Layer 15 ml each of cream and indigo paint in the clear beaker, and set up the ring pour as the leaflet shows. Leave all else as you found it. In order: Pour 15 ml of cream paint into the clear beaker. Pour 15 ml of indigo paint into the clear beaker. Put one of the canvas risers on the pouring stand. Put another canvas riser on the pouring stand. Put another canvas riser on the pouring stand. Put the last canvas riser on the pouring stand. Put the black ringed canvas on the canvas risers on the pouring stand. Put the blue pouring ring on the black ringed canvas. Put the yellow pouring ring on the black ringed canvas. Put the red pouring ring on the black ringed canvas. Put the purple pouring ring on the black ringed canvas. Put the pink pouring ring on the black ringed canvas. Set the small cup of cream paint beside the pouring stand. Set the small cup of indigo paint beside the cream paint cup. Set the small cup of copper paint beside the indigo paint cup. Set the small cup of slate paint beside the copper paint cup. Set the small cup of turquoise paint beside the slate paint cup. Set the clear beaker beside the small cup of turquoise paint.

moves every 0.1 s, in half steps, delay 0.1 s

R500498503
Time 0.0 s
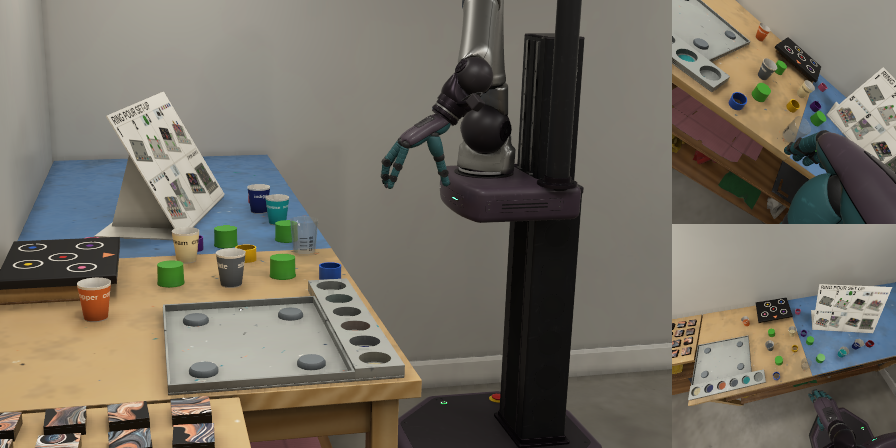C514 R540595722500600500402500482096t515488623i521606624m504606625r487607622l472604602e581495803

E490499
E466498
E439496
E425496
E434496
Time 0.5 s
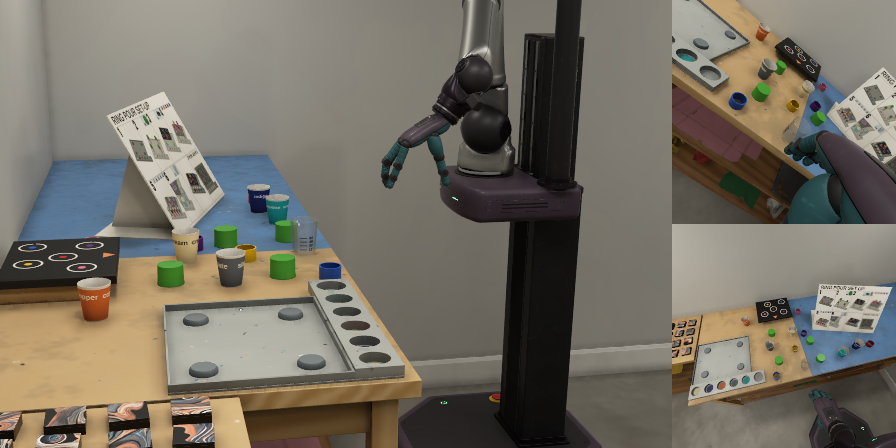C514 R540594722500600500402500482096t515488623i521606624m504606625r487607622l472604602e581495803

hold
hold
hold
hold
hold
hold
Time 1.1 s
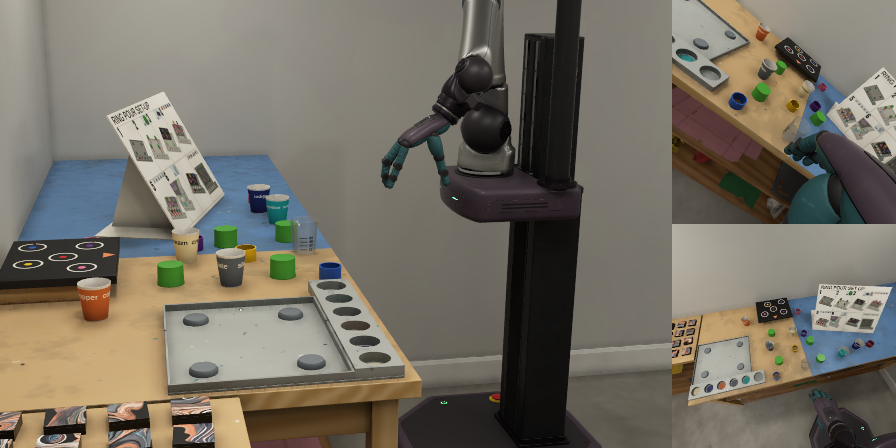C514 R540594722500600500402500482096t515488623i521606624m504606625r487607622l472604602e581495803

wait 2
Ri501500500r500494501l500499500
Ri502500500m501500500r500467498l502482507
Rm502500500r502439474l505451500
Rm502500500r502446453l507438474
Ri501500500r504472453l505458454
Rl503485462
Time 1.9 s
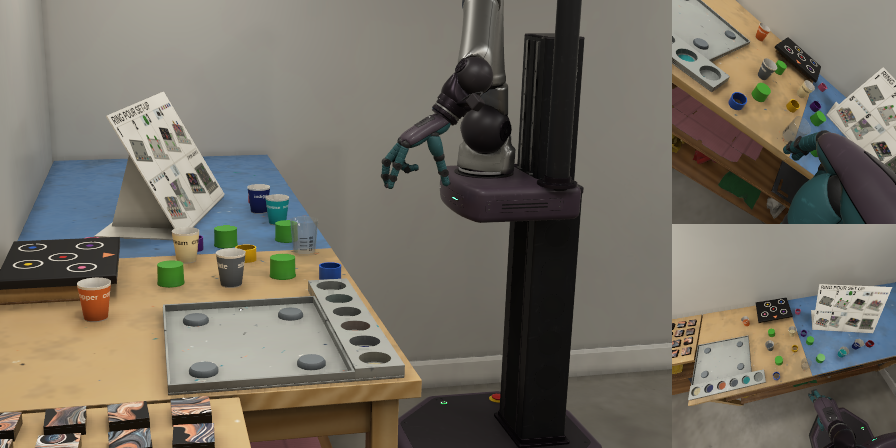C514 R540594722500600500402500482096t515488623i523606624m506606625r490542585l477543590e581495803

Rr500499492l500501483
Rr500500498l500502495
R487502500t500505501i500492501m500495500r500500496l501501496
R457504496
R417508490t500505501m500495500
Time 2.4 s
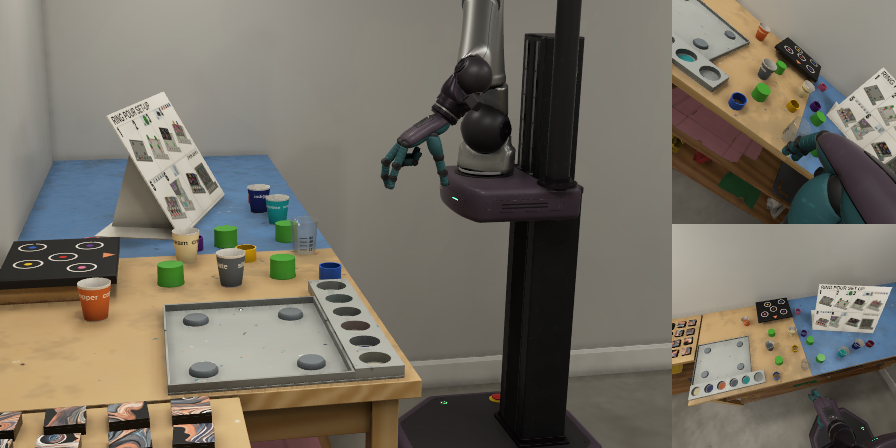C514 R540595722500600500402500482096t515489623i524603625m506605625r490540569l478539561e581495803

R379512485t500504500m500495500
R353516483t500506501i500498500m500498500r500501499
R341516482t500502500i500501500m500498500
R334516482i500501500
R334516482
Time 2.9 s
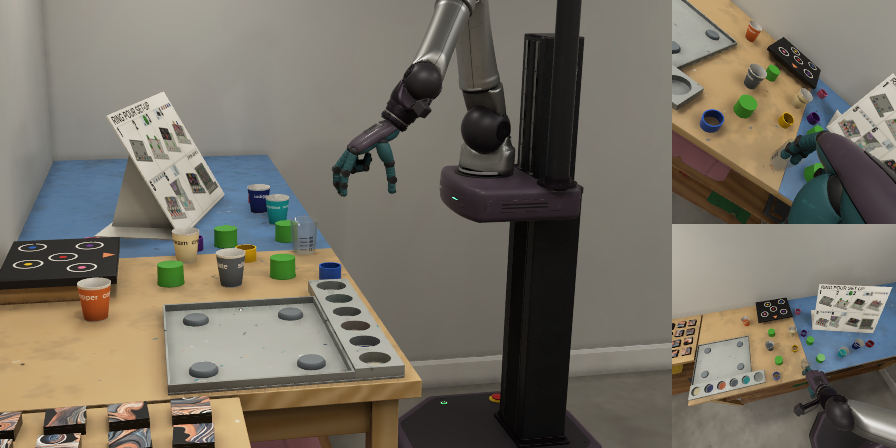C514 R511598718501600501402501482086t515497625i524597625m506598625r490540566l479539559e570497795

R332516482
R334516482e404550459
R333516480e403558463
R335516480498498501500e400566464
R335516480
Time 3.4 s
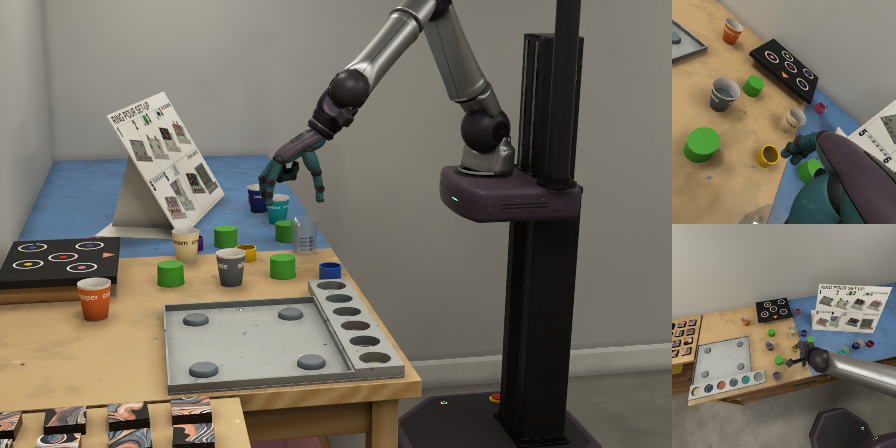C514 R475602714501600501402501482087t515496624i524598625m506598625r490540566l479539559e549507786

R335516480
R337516481
R339516481
R357514483
R385510487e439610461
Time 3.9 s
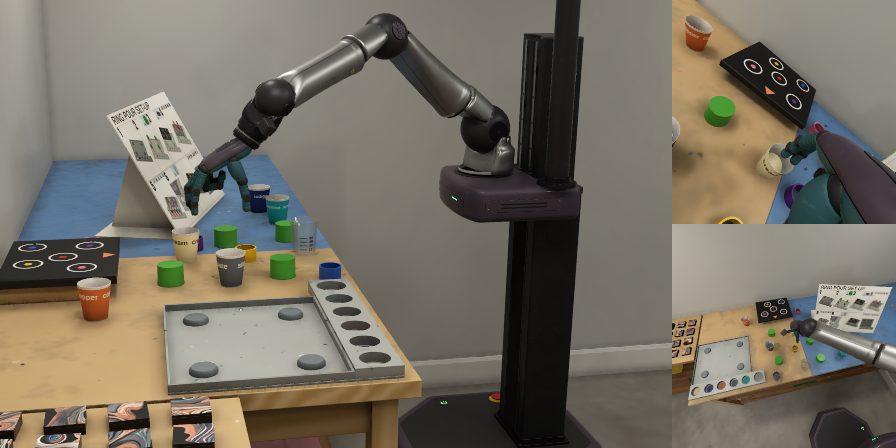C514 R439606709501600500402501481087t515496624i524598625m506598625r490540566l479539559e526527780

R421506491
R460500494
R486498498
hold
R501498502499500502500
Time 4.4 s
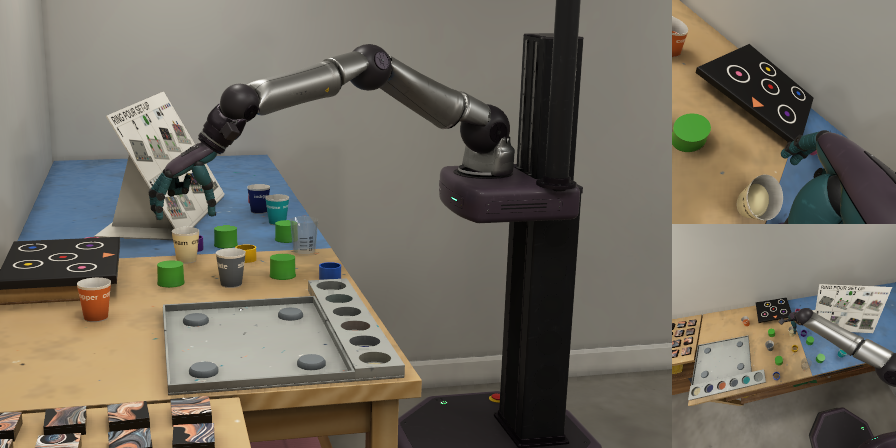C514 R425607707501600500402501481087t515496624i524598625m506598625r490540566l479539559e517543775

hold
hold
R502518501t500505500i500489500m500489500
R502538501
R502556501t500505500i500496500m500495500
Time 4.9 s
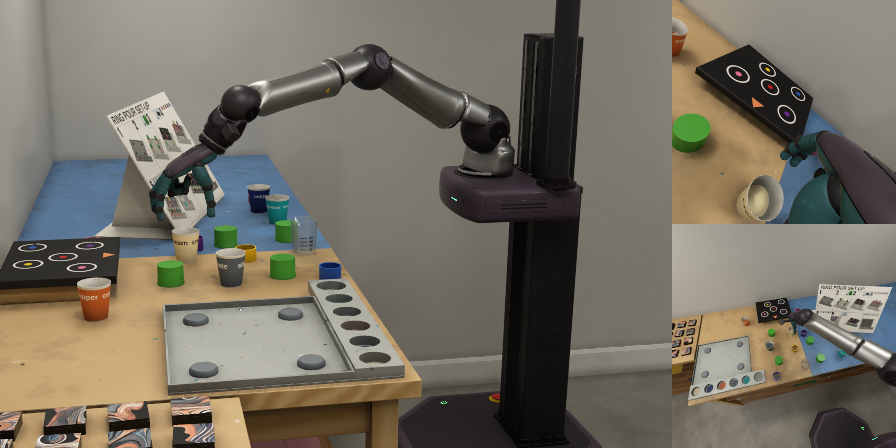C514 R425609707500600500402500481077t515499624i524591626m506592625r490540566l479539559e517543775

R501560502t500505500i500498500m500498500
R501550504t500505500
R503538505m500497500
R503522503m500499500
hold
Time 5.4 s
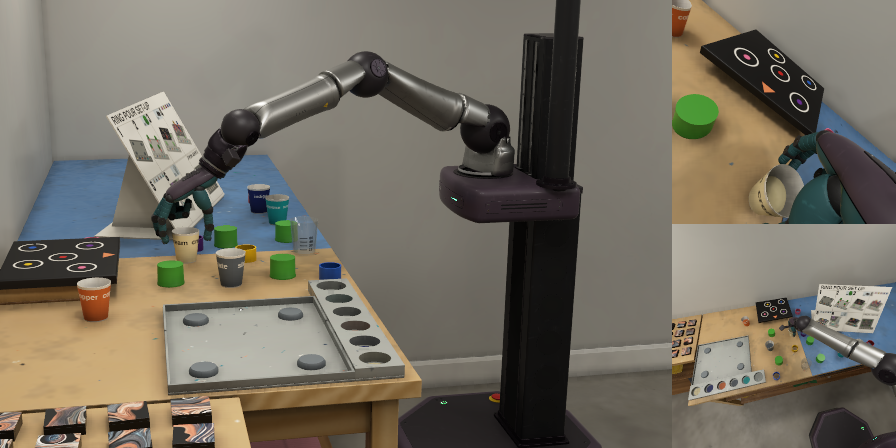C514 R425620707500600500402500481066t515506624i524587625m506587625r490540566l479539559e516547774

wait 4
R501496502
R503494503
hold
hold
hold
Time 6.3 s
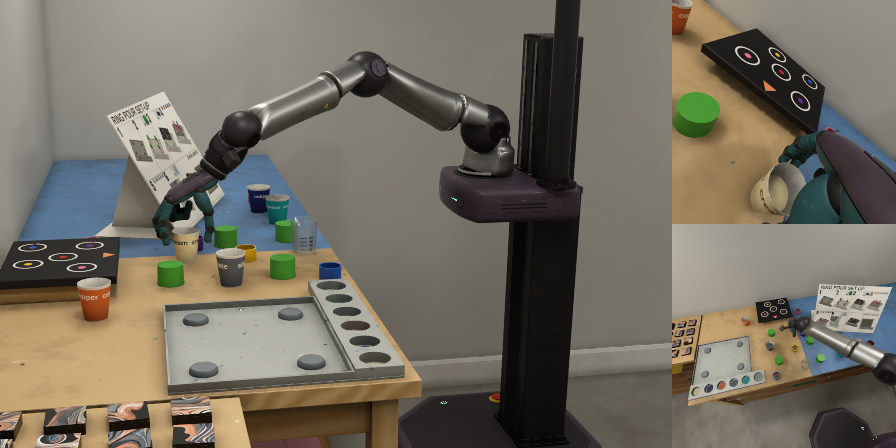C514 R426620707500600500402500481066t515506624i524587625m506587625r490540566l479539559e515546775

hold
Rt500505500i500495500m500495500
hold
Rt500505500i500495500m500495500
Rt500505500i500495500m500495500
Ri500495500m500495500
Rt500504500i500495500m500495500
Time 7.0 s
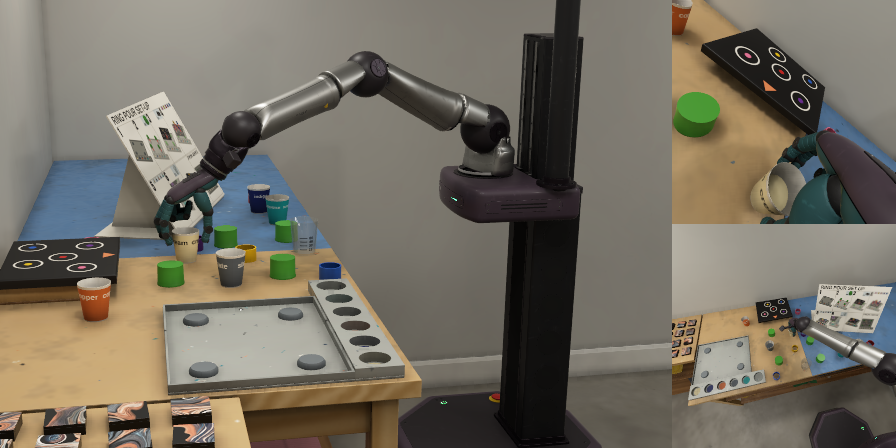C514 R426620707500600500402500481054t515512624i524581626m506581625r490540566l479539559e516546775

Rt500504500i500495500m500495500
Rt500504500i500495500m500495500
Rt500499500i500498500m500498500
Rt500504499m500499499
Rt500508499i500498499m500498499r500500497l500500498
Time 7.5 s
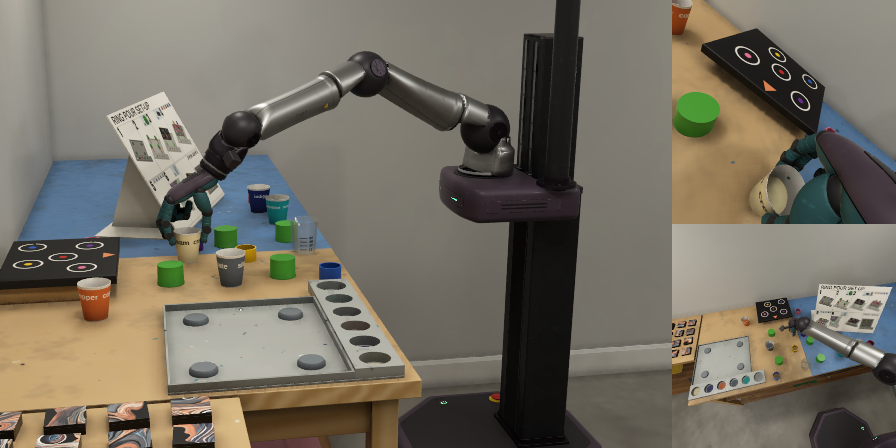C514 R426620707500600500402500481044t515515625i524575626m506575626r490540566l479539559e516546775

hold
R503486503t500508499i500496499m500496499r500500497l501500497
R507468506502500501500r500500497
R523446513506500502500l501500498
R547432524512500503500t500506500i499496500r500500497l500500498e536428511
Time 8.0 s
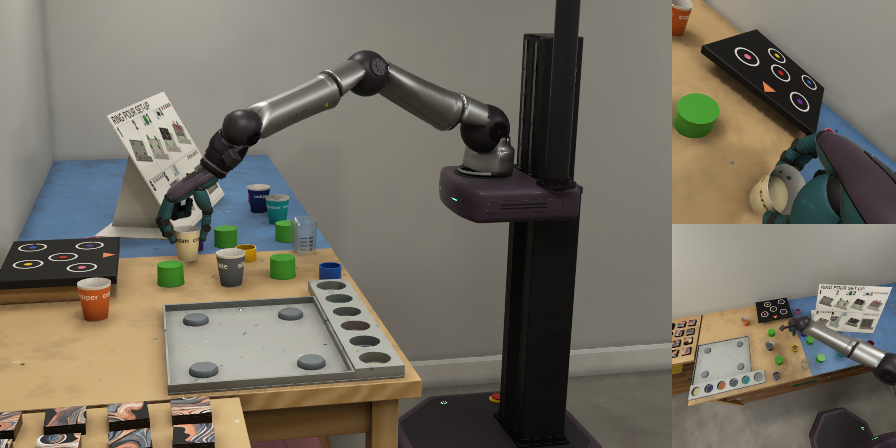C514 R426619708500600500402500481042t515517624i524574625m506575625r490540562l479539556e516545775

R577428537517500505500e558400517
R606438550522500504500r500501498l500501498e575386520
R624454560524500503500e585390523
R633464566524500503500e591398523
R634468567526500504500t501506499r500501499l500501499
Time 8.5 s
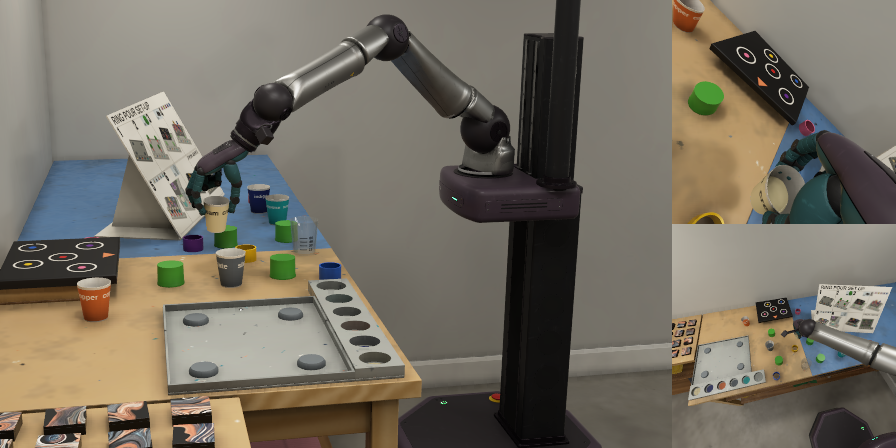C514 R442606716497599512402499481041t515517625i524574625m506574625r490541559l479540553e528525779

R634470567526500504500
R629472565526500504500
R620474561524500503500
R602478551520500504500
R578482538514500502500
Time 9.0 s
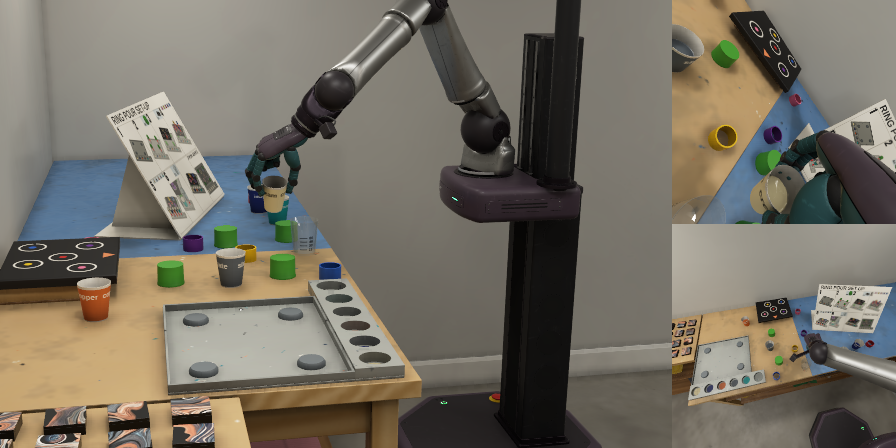C514 R470599730493595530402499480041t516518624i523574625m506574625r490542558l478541552e548507785

R553488526510500501500
hold
hold
hold
hold
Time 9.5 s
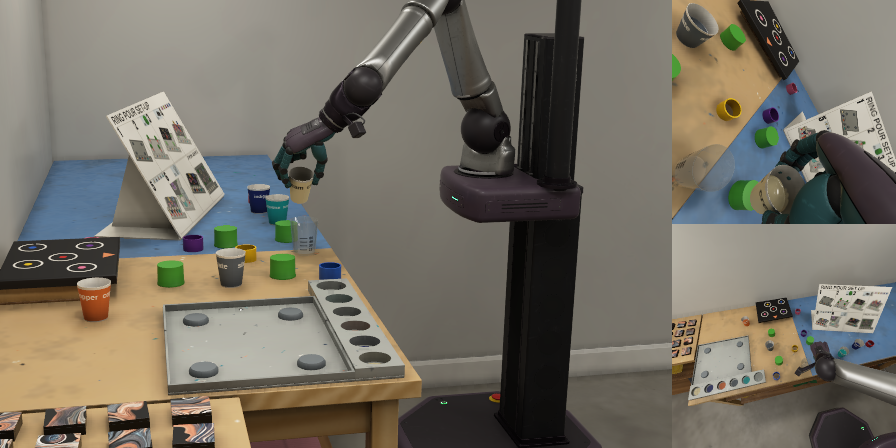C514 R481597736492593537402499480041t516518624i523574625m506574625r490542558l478541552e556503788

hold
R503498503
hold
hold
hold
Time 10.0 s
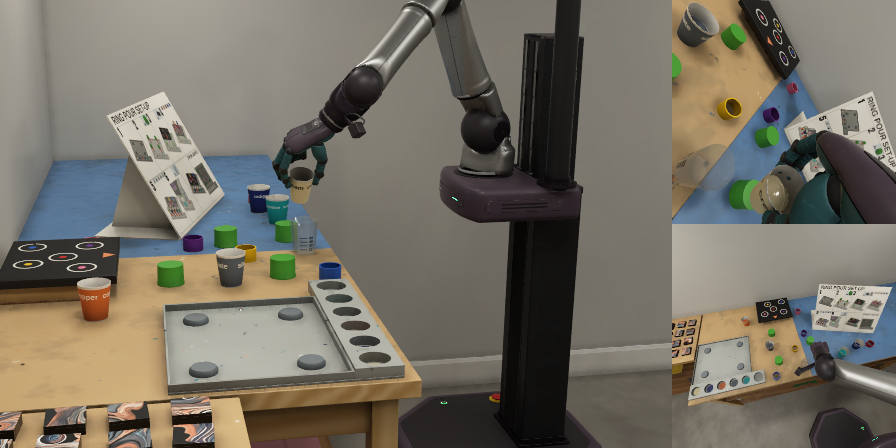C514 R481597736492593537402500480041t516518624i523574625m506574625r490542558l478541552e556503788

hold
Rt499506499r499501499
hold
hold
hold
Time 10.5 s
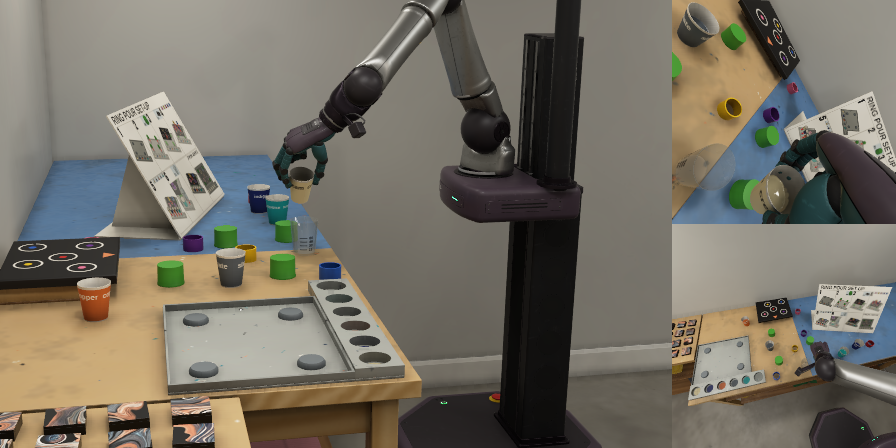C514 R481597736492593537402500480041t515518624i523574625m506574625r490542557l478541552e556503788

hold
hold
hold
hold
hold
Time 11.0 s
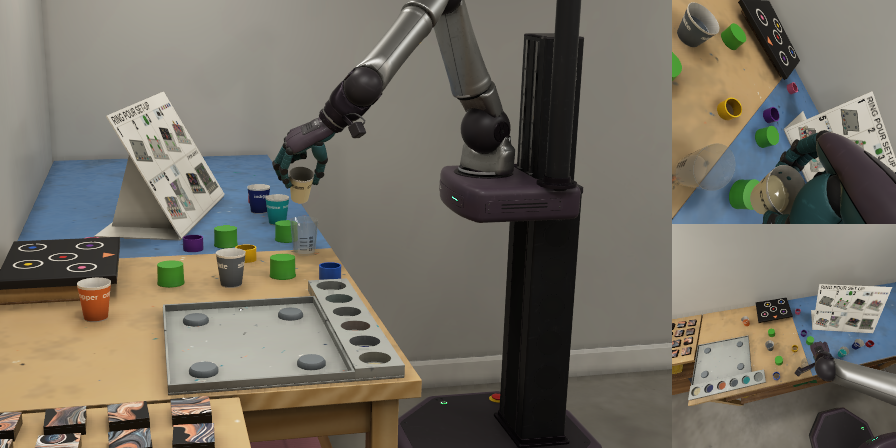C514 R481597736492593537402500480041t515518624i523574625m506574625r490542557l478541552e556503788

hold
hold
hold
hold
hold
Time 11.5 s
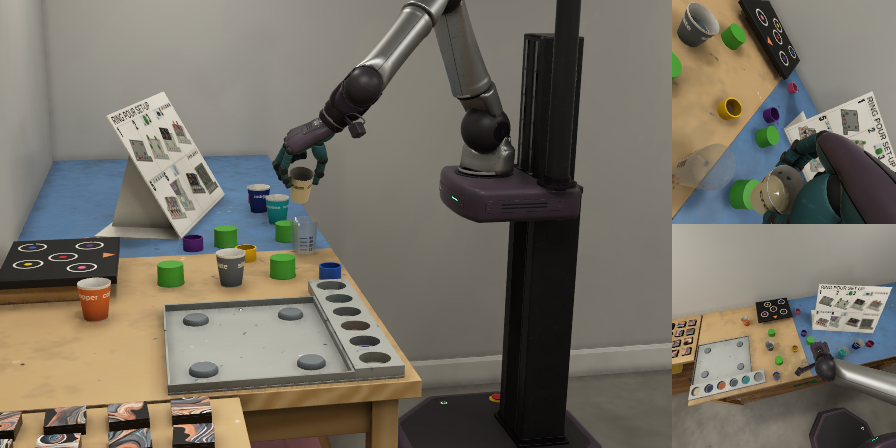C514 R481597736492593537402500480041t515518624i523574625m506574625r490542557l478541552e556503788

hold
hold
hold
hold
R502502501504502499500
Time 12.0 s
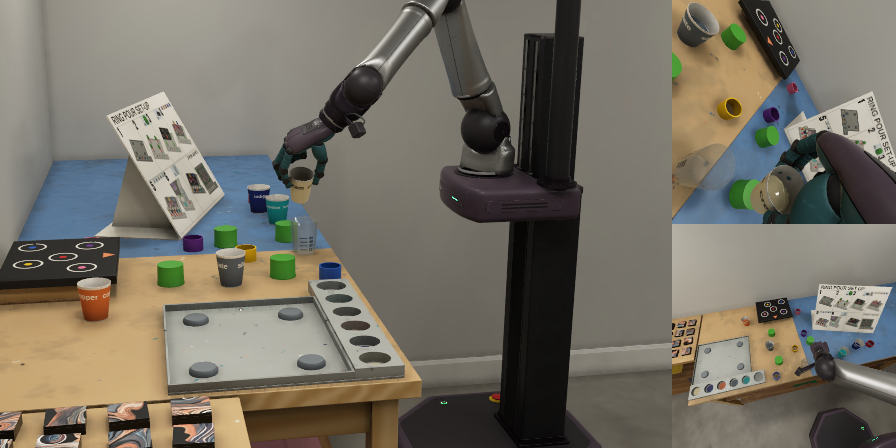C514 R481597736492593537402500480041t515518624i523574625m506574625r490542557l478541552e556503788

R501506496511502499500
R502512492518502501500t501506500m500497500
R501516490526502504500
R501522488534500506500e480532440
R503528484538500507500e479540429
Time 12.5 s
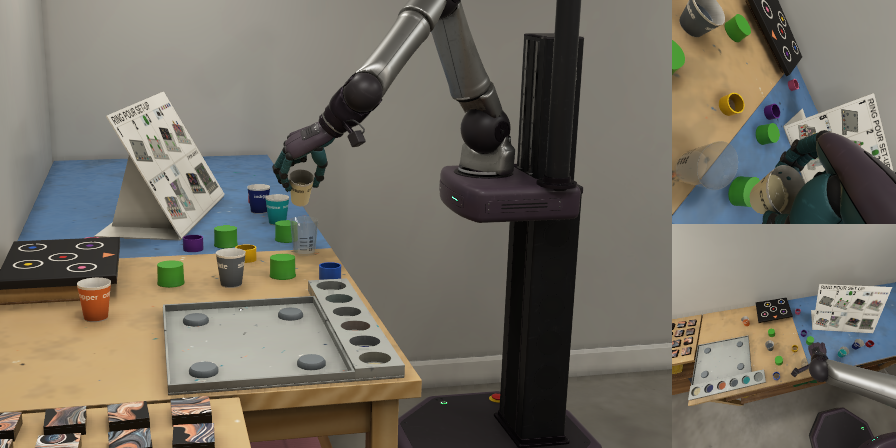C514 R481599735493589545402501482041t515518625i523574625m506574625r490542557l478541552e553506784

R503532484541500508500e481546423
R505534485541500508500
R503530488537500509500
R505524489531500507500
R505514491525500505500
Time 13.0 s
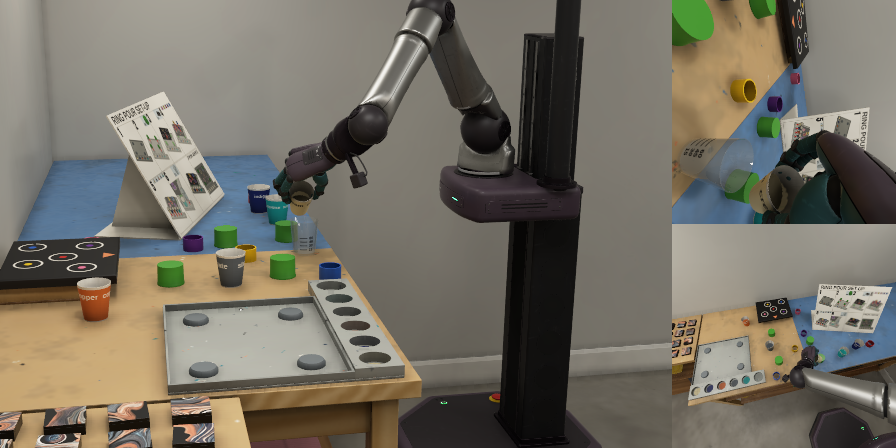C514 R481605732488571569402501482041t516518625i523574625m506574626r490542557l478541552e549515768

R505508491524500505500
R502502492525500505500
R502500492531500507500
R502500492536500506500
R504502493538498507500
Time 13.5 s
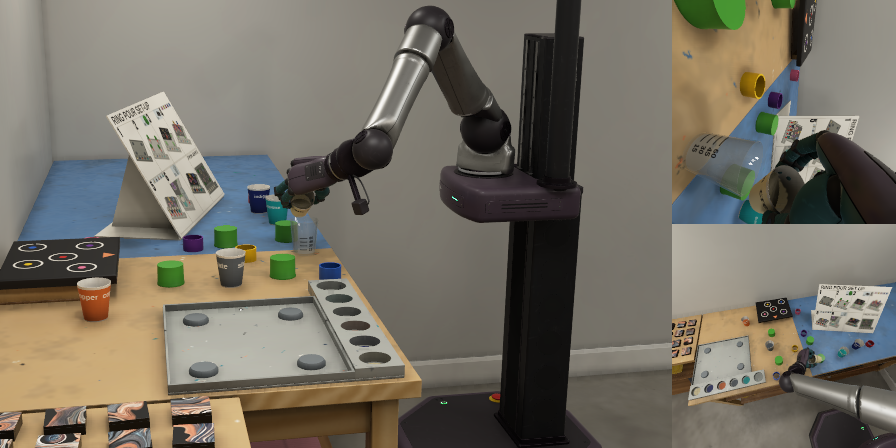C514 R481607730486555582402501483041t516518625i523574625m506574626r490542557l478541552e547523759

R504500495534500506500
R503500497527500506500
R502498499518500503500
hold
hold
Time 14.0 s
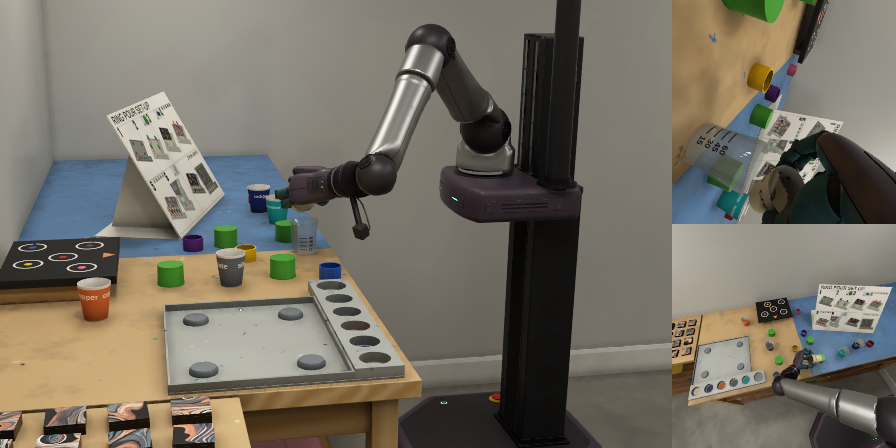C514 R482606729484534593402501482041t516518625i523574625m506574626r490542557l478541552e548531751

hold
hold
R501500502
hold
R501502504
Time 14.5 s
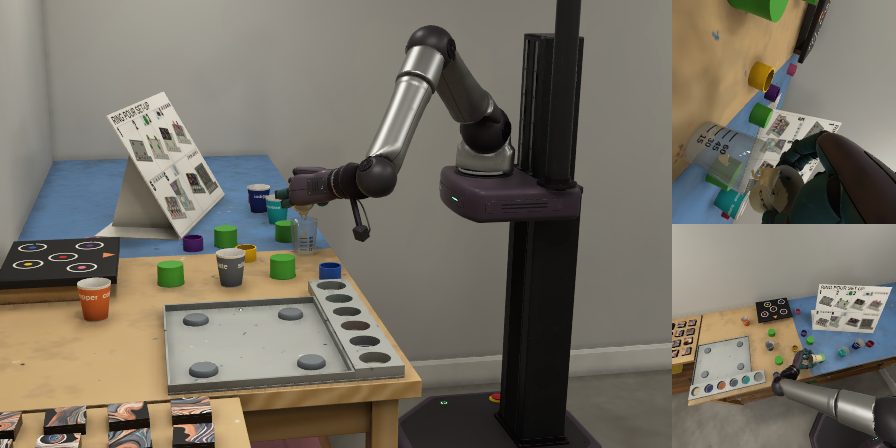C514 R482606729483533593402501482041t516518625i523574625m506574626r490542557l478541552e548531750

hold
hold
hold
hold
hold
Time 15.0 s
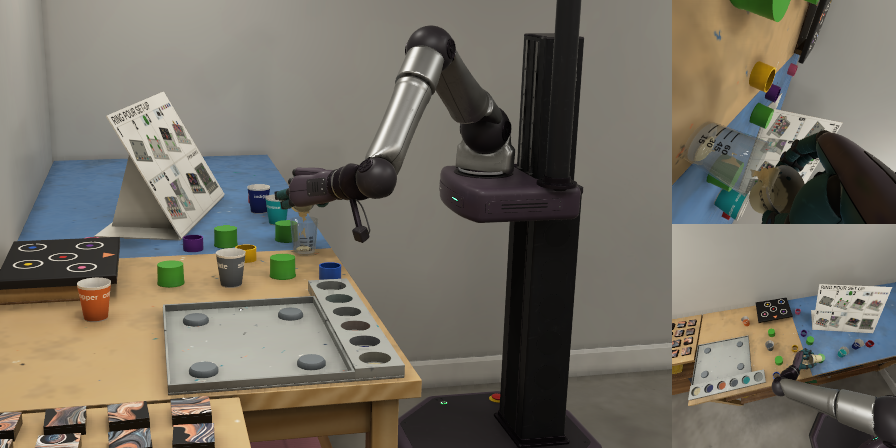C514 R482607729483533593402501482041t516518625i523574625m506574626r490542557l478541552e548531750

hold
R502496501
R502496501499500502500
hold
hold
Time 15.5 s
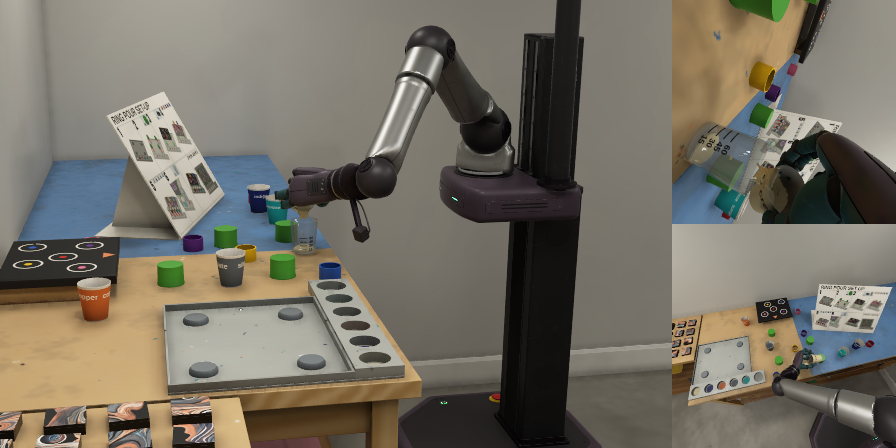C514 R482606729484533593402501482041t516518625i523574625m506574626r490542557l478541552e548531750

R501498502
hold
hold
Rt499506499
hold
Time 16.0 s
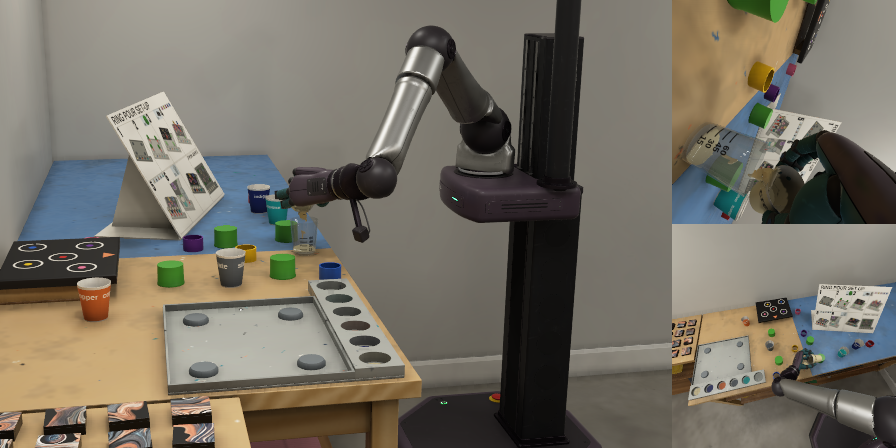C514 R482606729483533593402500482041t516518625i523574625m506574626r490542557l478541552e548531750

R501496502
hold
hold
hold
hold
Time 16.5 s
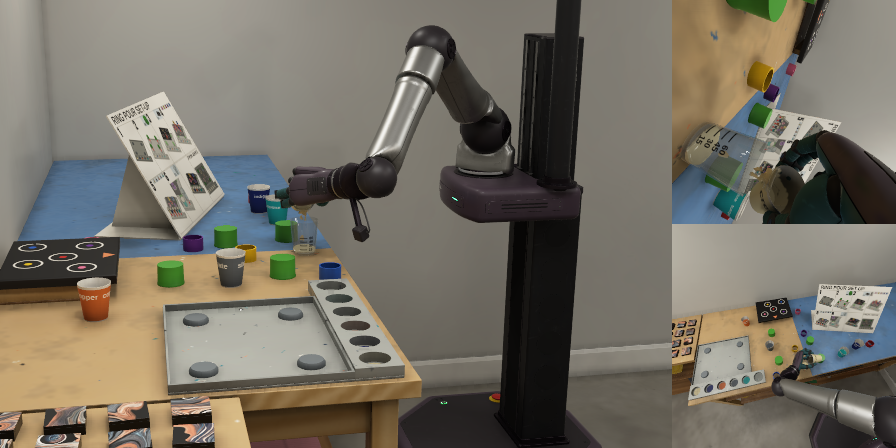C514 R482606729483533593402500482041t515518624i523574625m506574626r490542557l478541552e548531750

hold
hold
hold
hold
hold
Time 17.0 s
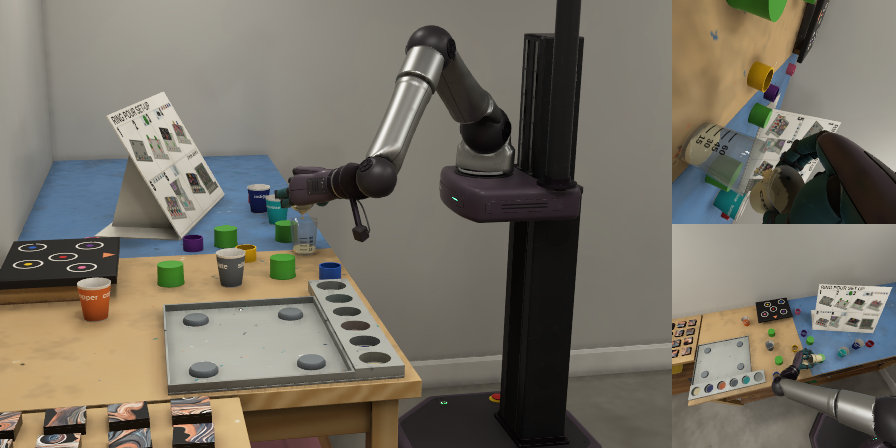C514 R482606729483533593402500482041t515518624i523574625m506574626r490542557l478541552e548531750

hold
hold
hold
hold
hold
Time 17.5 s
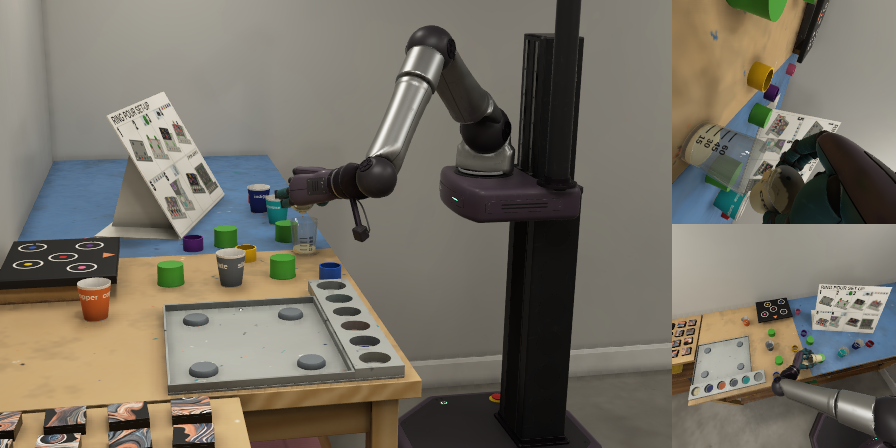C514 R482606729483533593402500482041t515518624i523574625m506574626r490542557l478541552e548531750

Rt501506499
hold
hold
hold
hold
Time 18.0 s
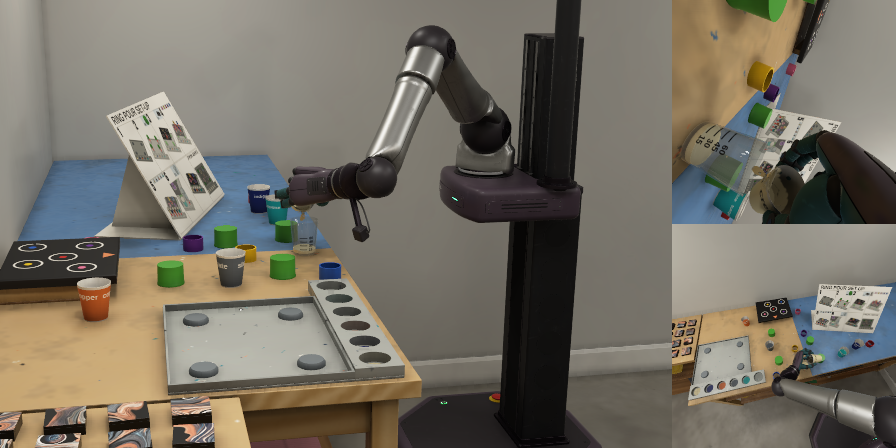C514 R482606729483533593402500482041t515518624i523574625m506574626r490542557l478541552e548531750

hold
R501498502498500499500
R501498504488500497500
R500496506476500495500
R499496510468500495500
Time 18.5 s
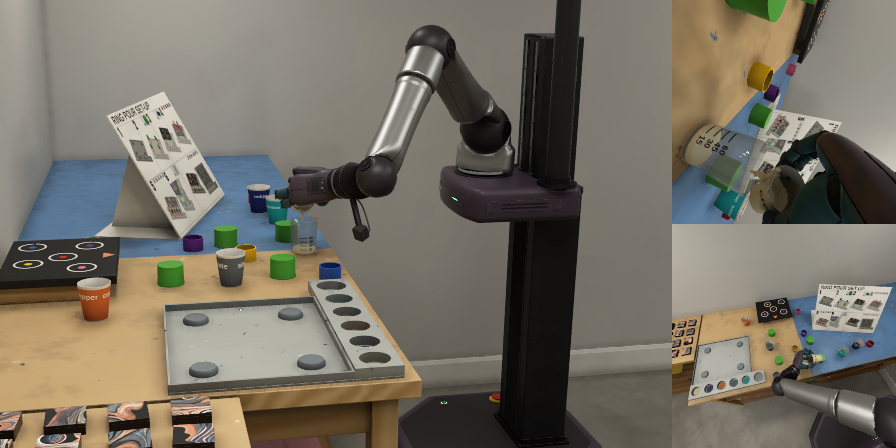C514 R482606729483534593402500482041t515518624i523574625m506574626r490542557l478541552e548531751

R501494511466500494500
R501496511464500494500
R501496511466500494500
R502498509476500495500
hold
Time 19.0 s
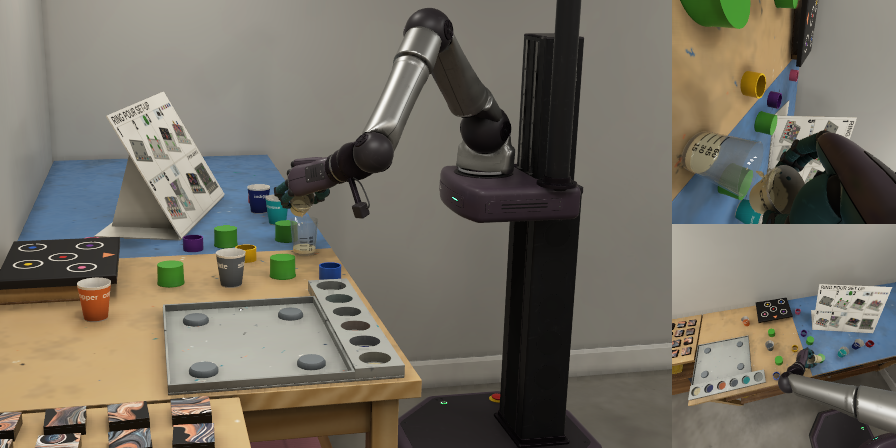C514 R481607730485557581402500482041t515518624i523574625m506574626r490542557l478541552e547522760

hold
hold
R501498502
hold
hold
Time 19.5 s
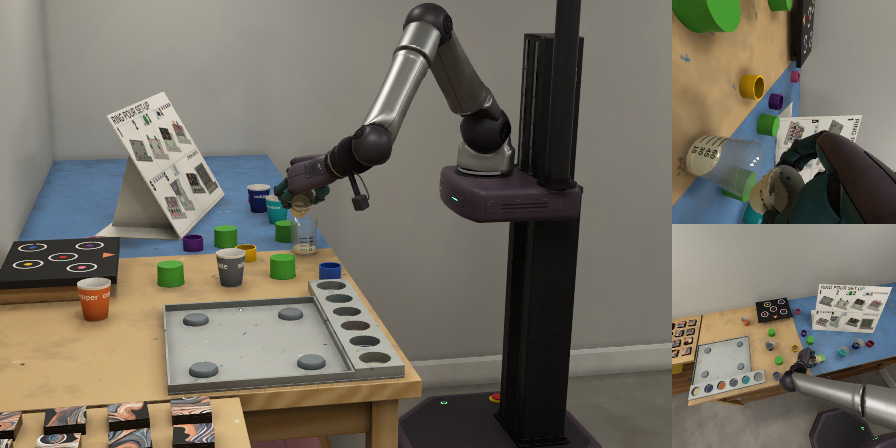C514 R481607731486561578402501482041t515518624i523574625m506574626r490542557l478541552e547520762

hold
hold
R501498502
hold
hold
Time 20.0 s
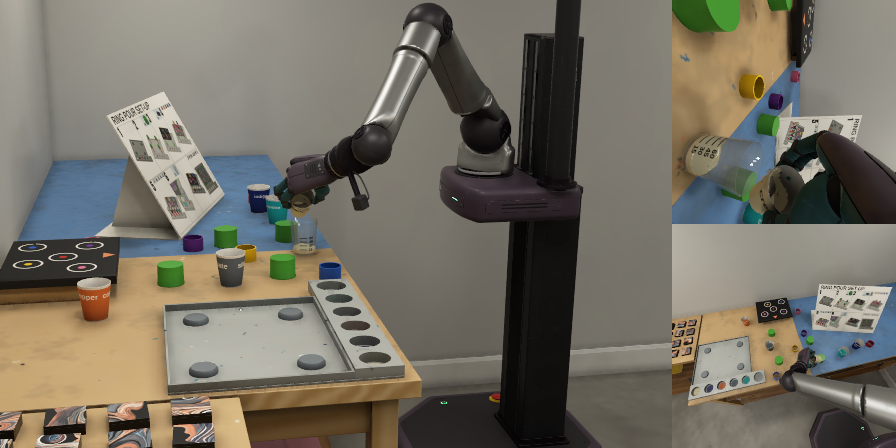C514 R481607731486561578402501482041t515518624i523574625m506574626r490542557l478541552e547520762

hold
hold
hold
hold
hold
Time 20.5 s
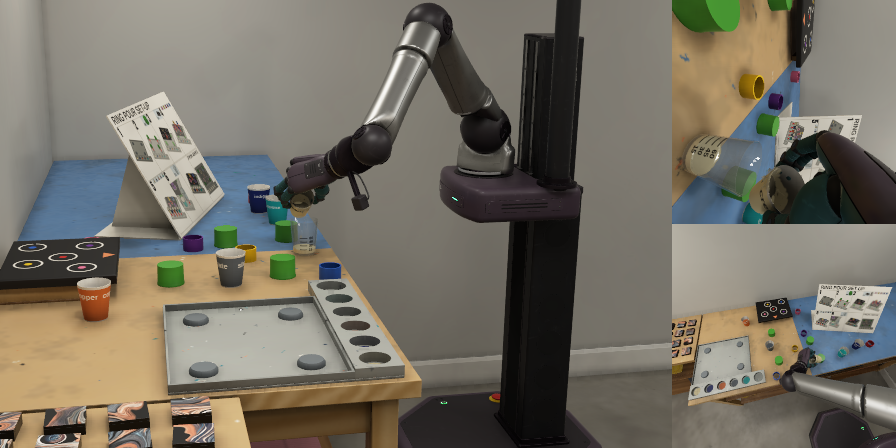C514 R481607731486561578402501482041t515518624i523574625m506574626r490542557l478541552e547520762

hold
hold
hold
R502498501504500501500
R502498499510500503500
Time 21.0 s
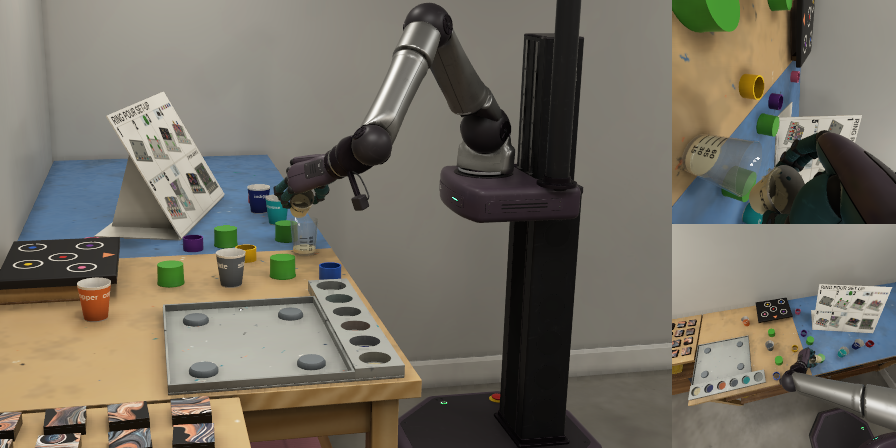C514 R481607731486561578402501482041t515518624i523574625m506574626r490542557l478541552e547520762

R501500496518500503500
R501500496524500505500
R501500496525500505500
R503500497525500505500e507530462
R503500497527500506500
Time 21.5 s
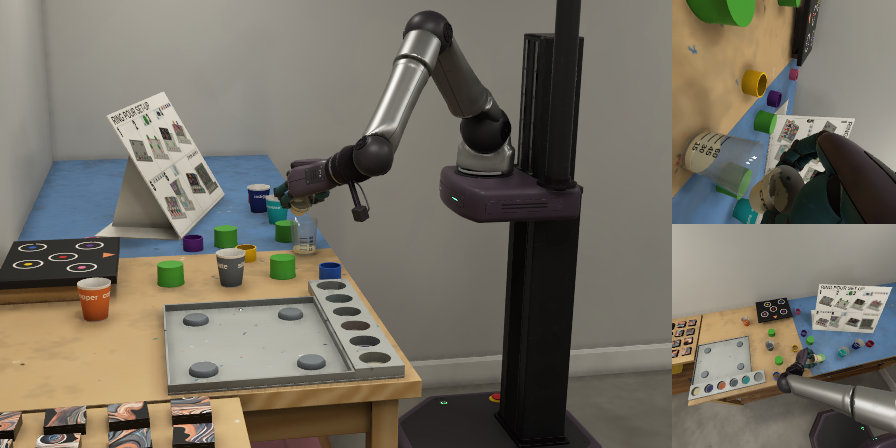C514 R481607730485550585402501482041t515518624i523574625m506574626r490542557l478541552e547525757

R504500495527498506500
R503502497527498506500
R503500497524500505500
R502500501516500503500
R502500501508500500500
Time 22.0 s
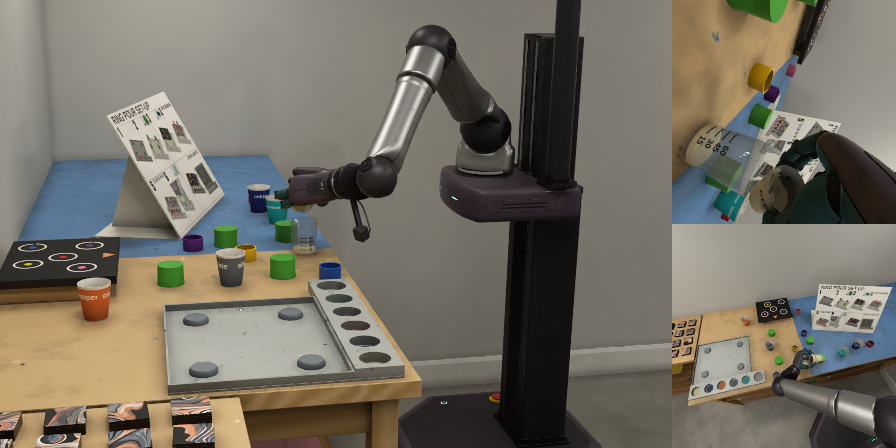C514 R482606729483533593402500481041t515518624i523574625m506574626r490542557l478541552e548532750

hold
hold
hold
hold
hold
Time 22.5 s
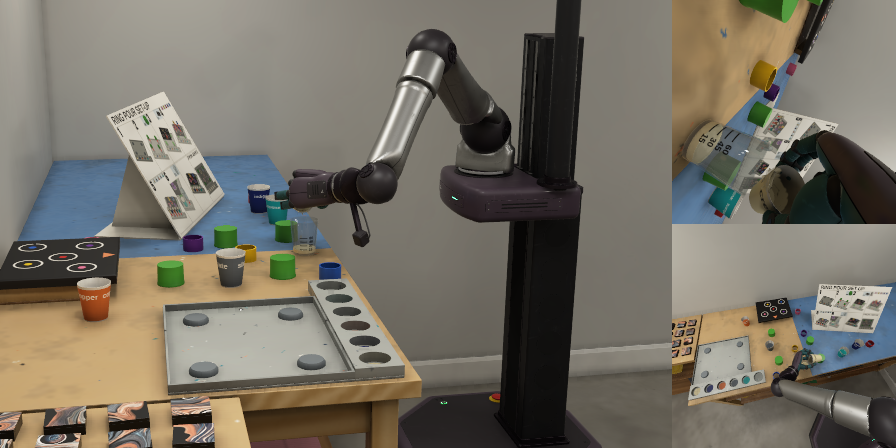C514 R482606729483528594402501482041t515518624i523574625m506574626r490542557l478541552e548533749

hold
hold
hold
hold
R501498502498500501500
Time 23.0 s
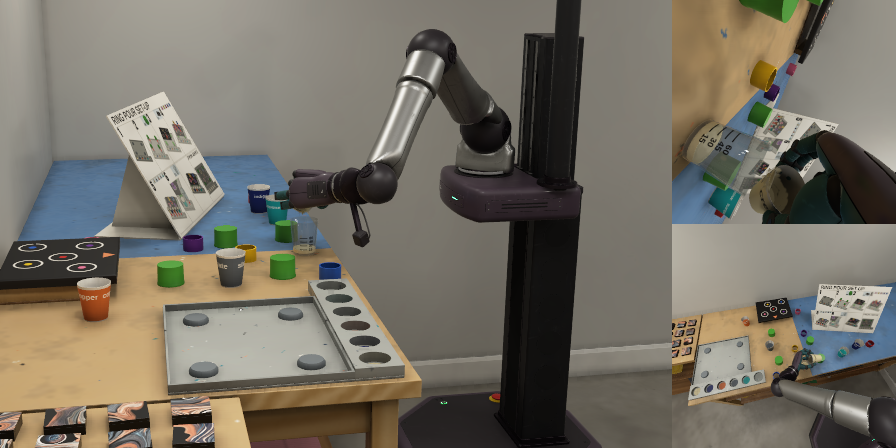C514 R482606729483528594402501482041t515518624i523574625m506574626r490542557l478541552e548533749

R501496504486500498500
R500494508474500496500
R501492511464500494500
R500494513461500492500
R501496511461500492500
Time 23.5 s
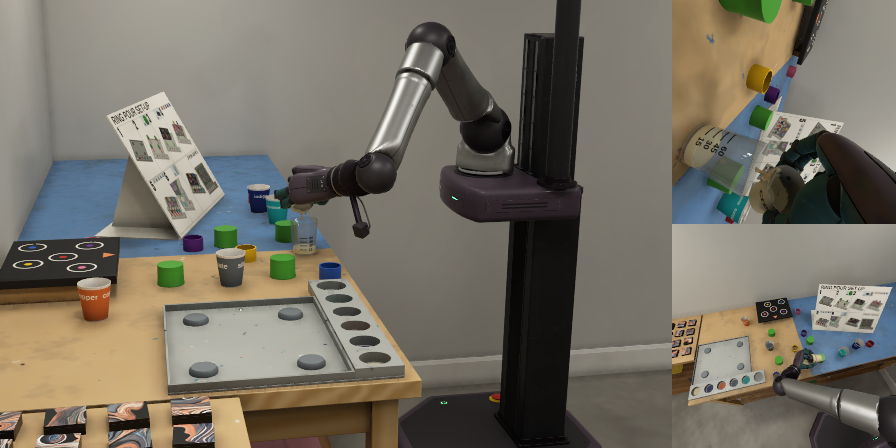C514 R481606729483537591402500481041t516518624i523574625m506574626r490542557l478541552e548529753

R499496510462500493500
R500496508473500494500
Rt499506499
R501498502
hold
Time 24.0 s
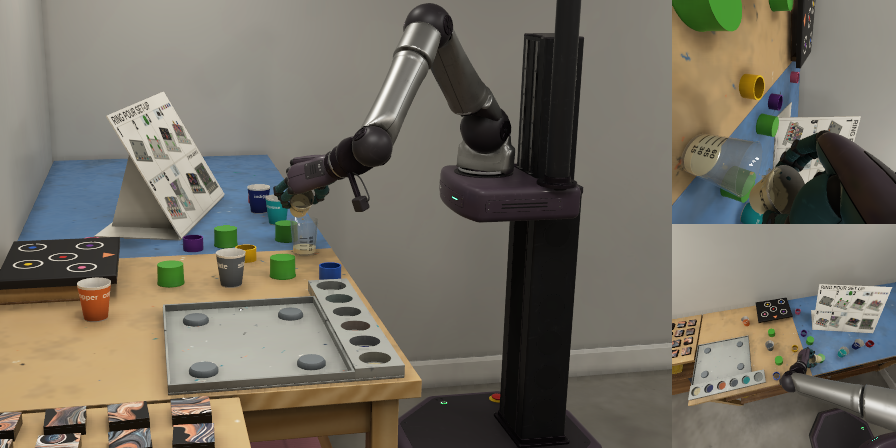C514 R481607731485560578402501481041t515518624i523574625m506574626r490542557l478541552e547520762

hold
hold
hold
hold
hold
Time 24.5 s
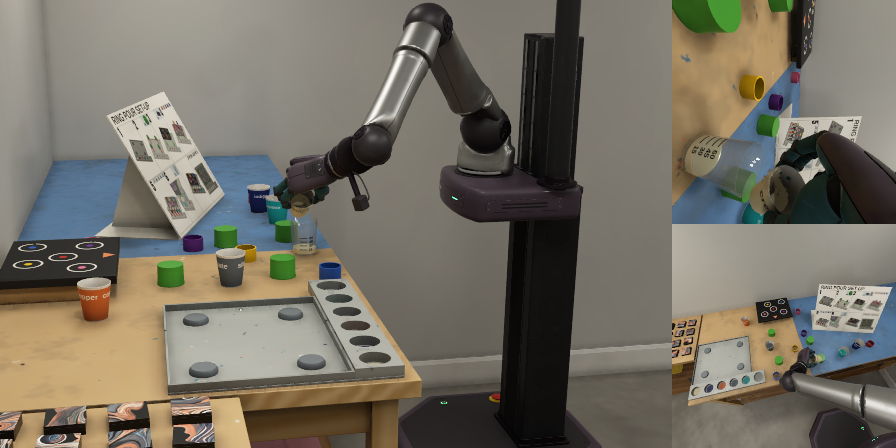C514 R481607731486560578402501481041t515518624i523574625m506574626r490542557l478541552e547520762

hold
hold
hold
hold
hold
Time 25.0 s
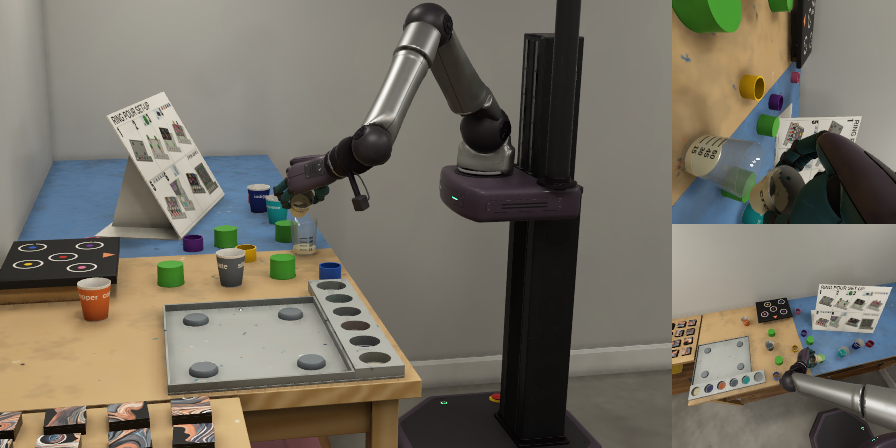C514 R481607731486560578402501481041t515518624i523574625m506574626r490542557l478541552e547520762

hold
hold
Rt501506500m500496499
hold
hold
